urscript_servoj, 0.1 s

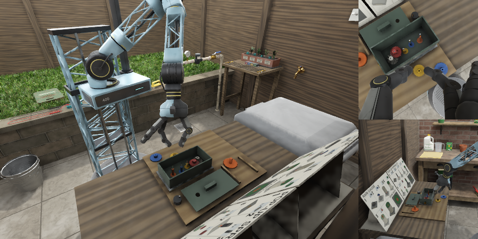R joints -67 50 -67 130 70 25 88, 613 26 962, 31 -29 -91, -73 -68 -3, 28, tips 0 -27 176, 30 125 157, 0 24 178, -30 124 157. Torso joints 546. Camera 1068 -360 1434, -63 57 -52, 69 73 -3
servoj([-1.1623, 0.8651, -1.1725, 2.2765, 1.2181, 0.4368, 1.5382])
rq_move(208)
set_thumb([0.000, -0.027, 0.176])
set_index([0.030, 0.125, 0.157])
set_middle([0.000, 0.024, 0.178])
set_ring([-0.030, 0.124, 0.157])
set_torso([0.546])

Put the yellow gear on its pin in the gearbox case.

servoj([-1.1121, 0.8502, -1.0764, 2.3061, 1.3396, 0.3502, 1.4037])
set_ring([-0.030, 0.125, 0.157])
